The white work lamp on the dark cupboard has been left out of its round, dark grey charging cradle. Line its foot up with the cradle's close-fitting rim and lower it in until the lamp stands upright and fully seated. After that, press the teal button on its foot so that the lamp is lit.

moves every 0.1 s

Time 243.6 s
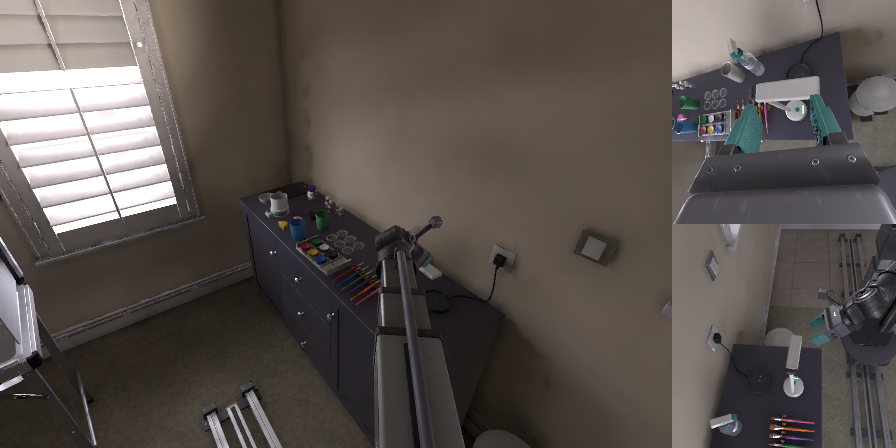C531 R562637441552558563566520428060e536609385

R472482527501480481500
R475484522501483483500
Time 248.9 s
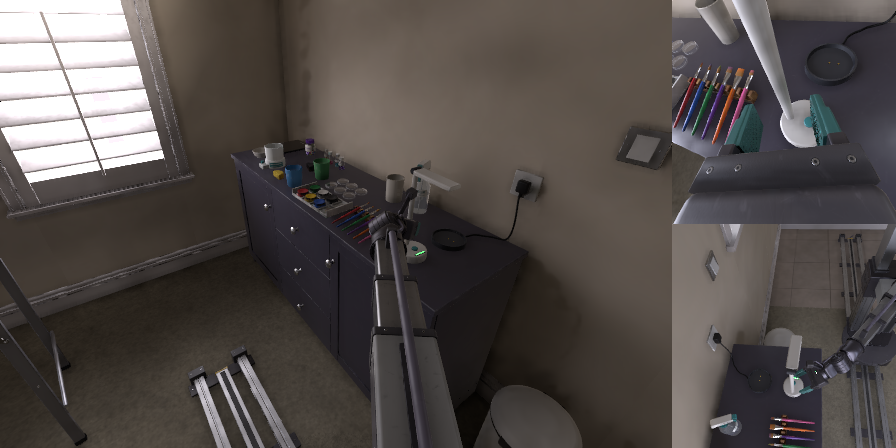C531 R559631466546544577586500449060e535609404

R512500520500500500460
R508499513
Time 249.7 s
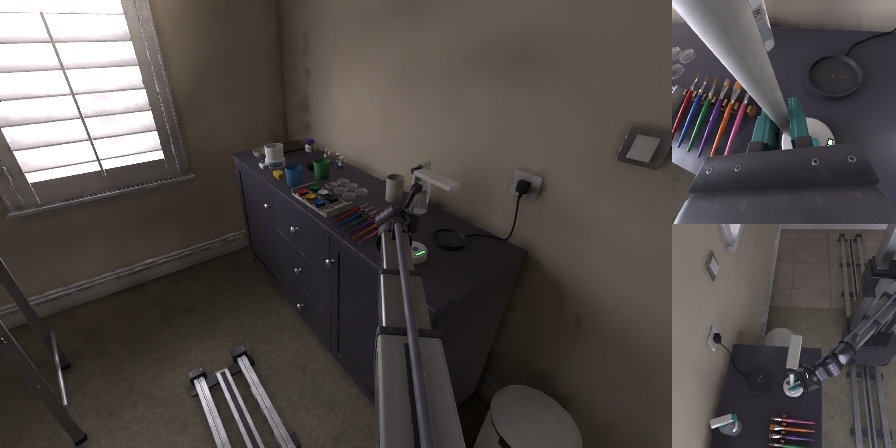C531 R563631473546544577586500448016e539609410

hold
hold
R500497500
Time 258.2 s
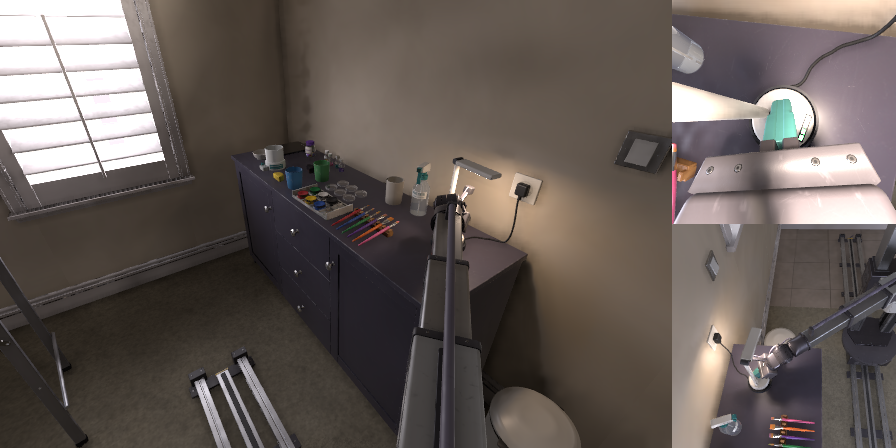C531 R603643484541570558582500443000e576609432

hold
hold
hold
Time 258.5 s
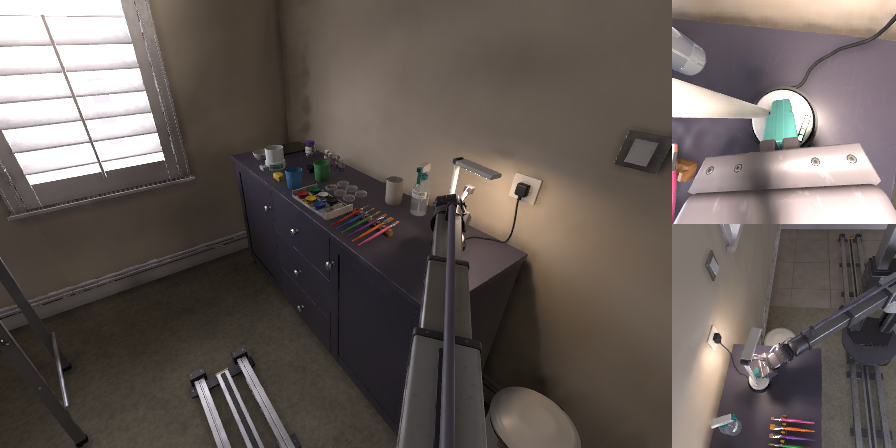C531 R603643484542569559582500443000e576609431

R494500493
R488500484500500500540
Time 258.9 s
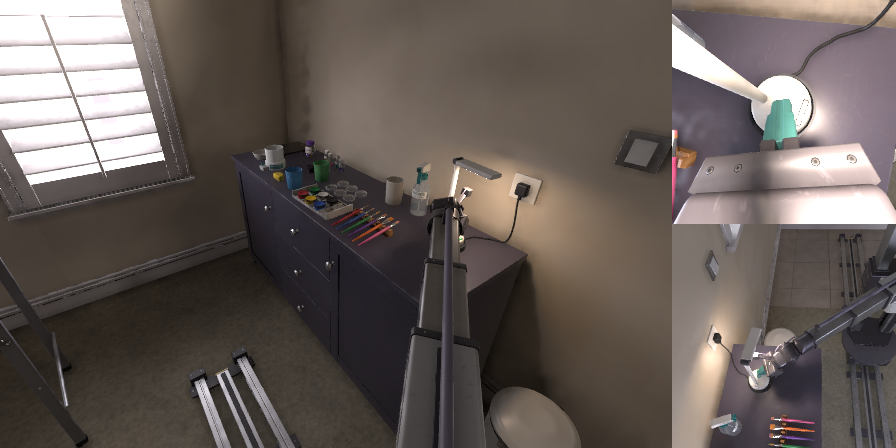C531 R599643477542569559582500443000e572609425

R475500465500500500540
R475500465500500500540
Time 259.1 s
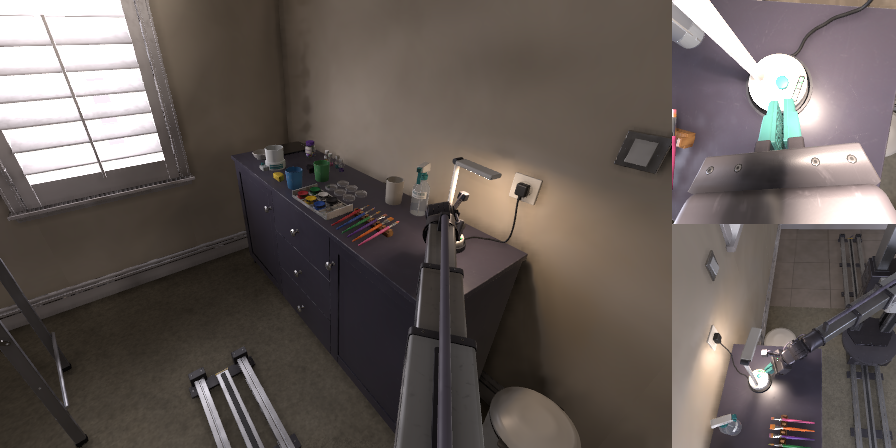C531 R594643470542569559582500443010e567609417

R476500467500500500540
R478500469500500500540
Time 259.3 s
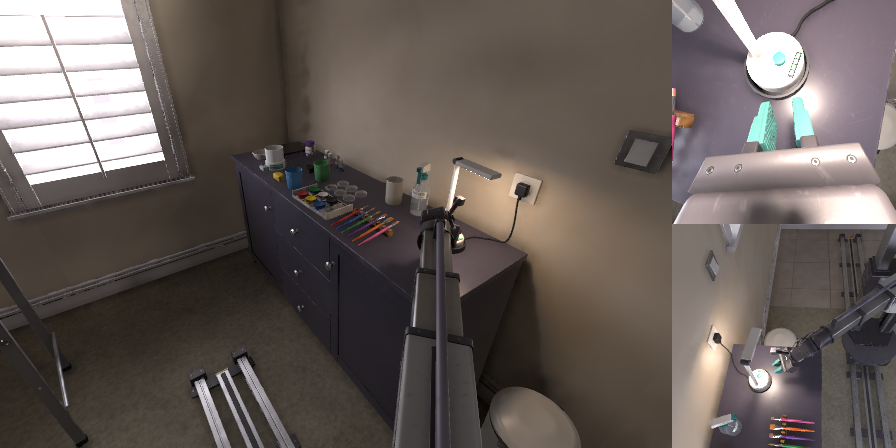C531 R588643462542569559582500443028e562609409

R483501476500500500540
R489501485500500500540
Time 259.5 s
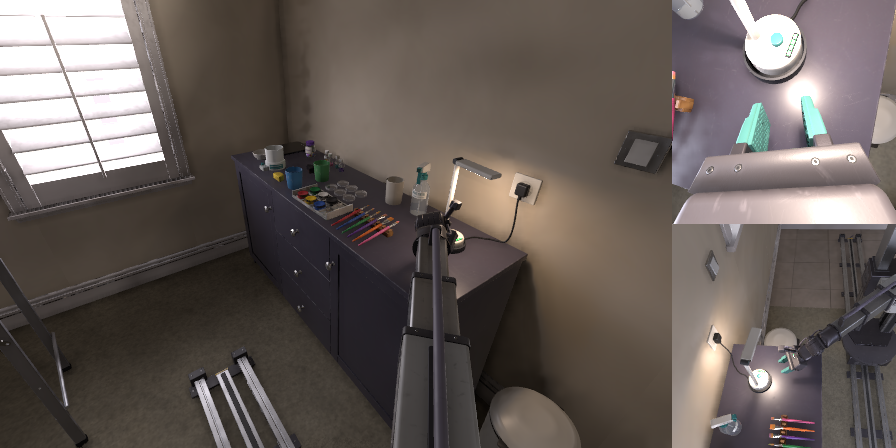C531 R585643458542569559582500443041e558609403

R495501493499500501540
R499500498499500501540
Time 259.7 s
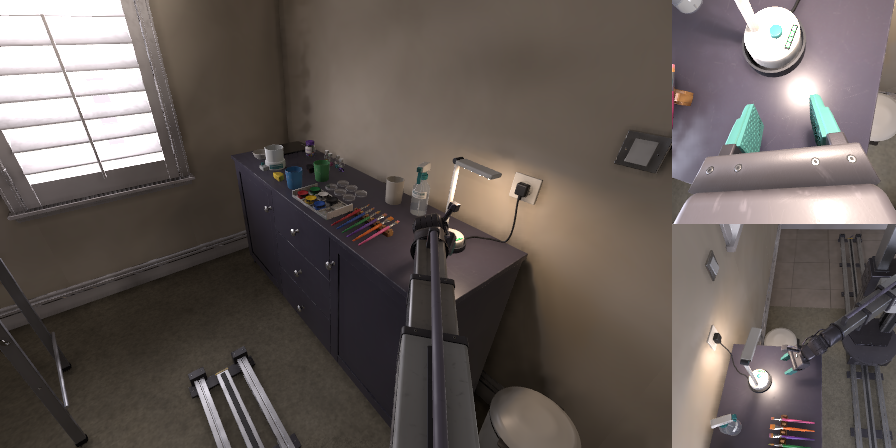C531 R583643455541569559582500443064e557609402

R500500500500500500500
hold
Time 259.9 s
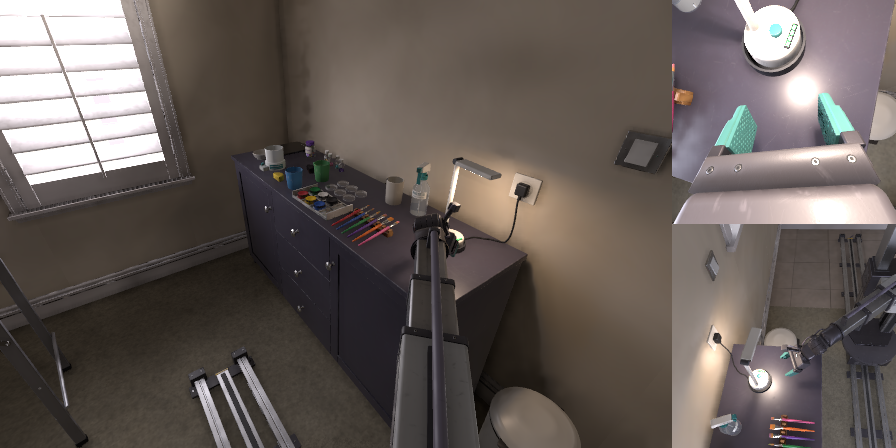C531 R583643455541569559582500443082e557609402

hold
hold
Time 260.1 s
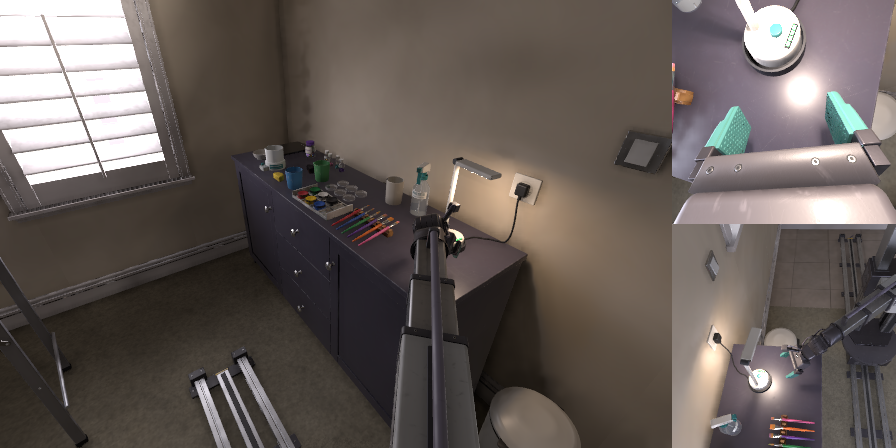C531 R583643455541569559582500443094e557609402

hold
hold
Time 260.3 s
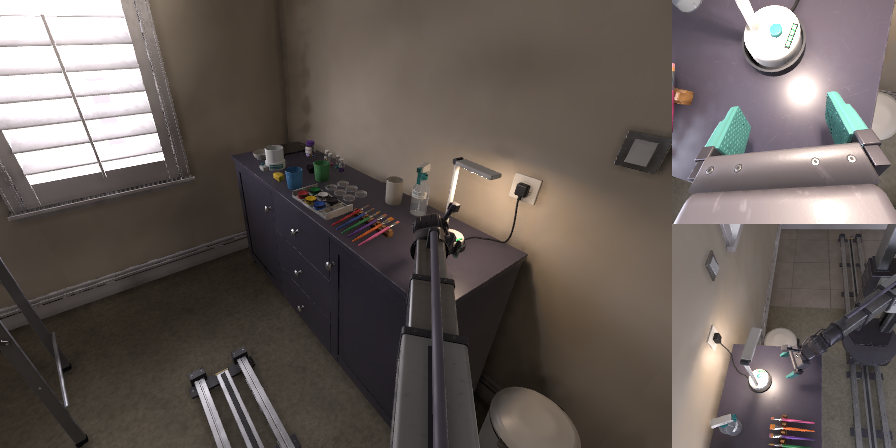C531 R583643455541569559582500443094e557609402

hold
hold
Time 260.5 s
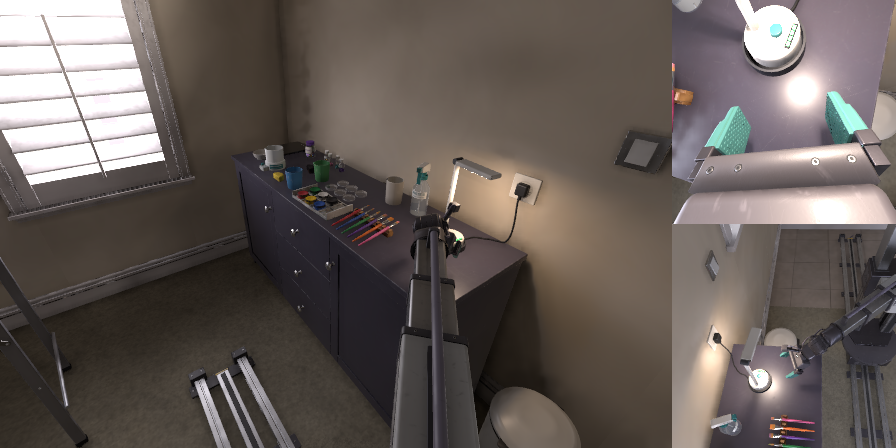C531 R583643455541569559582500443094e557609402

hold
hold
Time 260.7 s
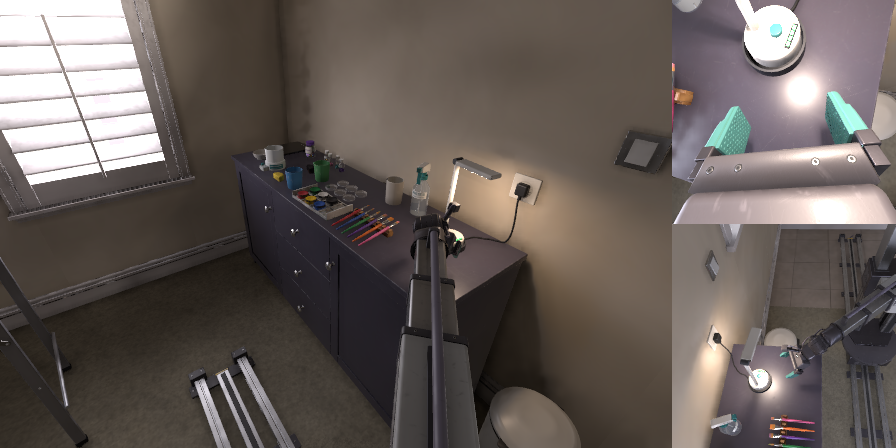C531 R583643455541569559582500443094e557609402

hold
hold
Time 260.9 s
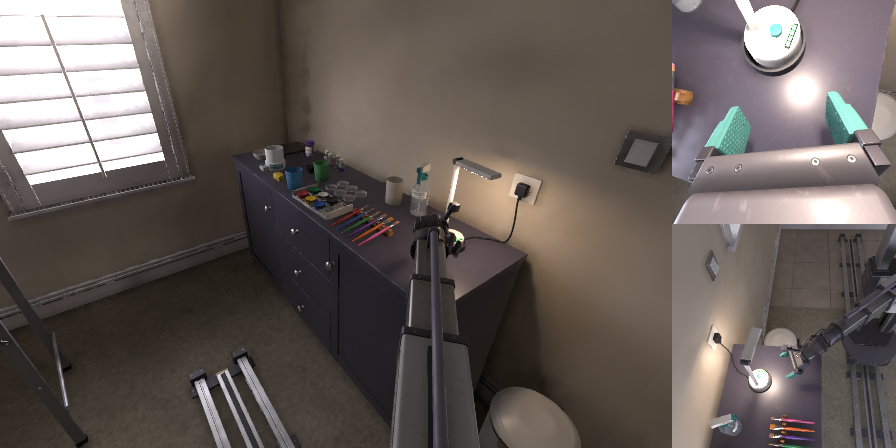C531 R583643455541569559582500443094e557609402

done
